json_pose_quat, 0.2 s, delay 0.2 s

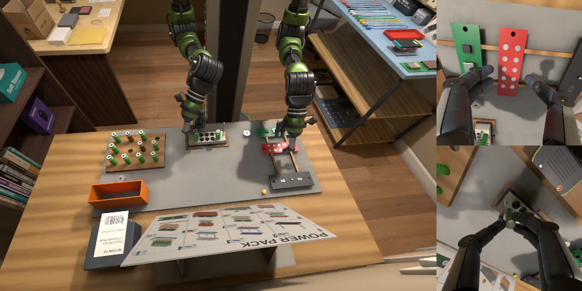R 447 -211 98, 2 -1 -100, -71 71 -2, 9, tips 0 -14 145, 12 12 147, -12 13 147. L 507 123 63, -2 -1 -100, 100 0 -2, 52, tips 0 35 146, 12 -34 147, -12 -34 147. Base. Camera 900 -199 688, -54 9 -84, 12 99 3
{"right": {"position": [0.447, -0.211, 0.098], "rotation": [0.005, -0.383, 0.924, -0.009], "gripper": 0.009, "thumb": [0.000, -0.014, 0.145], "index": [0.012, 0.012, 0.147], "middle": [-0.012, 0.013, 0.147]}, "left": {"position": [0.507, 0.123, 0.063], "rotation": [0.005, -0.707, -0.707, 0.010], "gripper": 0.052, "thumb": [0.000, 0.035, 0.146], "index": [0.012, -0.034, 0.147], "middle": [-0.012, -0.034, 0.147]}, "base": [0.000, 0.000, 0.000]}

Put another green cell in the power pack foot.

{"right": {"position": [0.448, -0.212, 0.091], "rotation": [-0.002, -0.383, 0.924, 0.000], "gripper": 0.000, "thumb": [0.000, -0.009, 0.143], "index": [0.012, 0.008, 0.145], "middle": [-0.012, 0.008, 0.145]}, "left": {"position": [0.506, 0.123, 0.063], "thumb": [0.000, 0.036, 0.146], "index": [0.012, -0.035, 0.147], "middle": [-0.012, -0.035, 0.147]}}
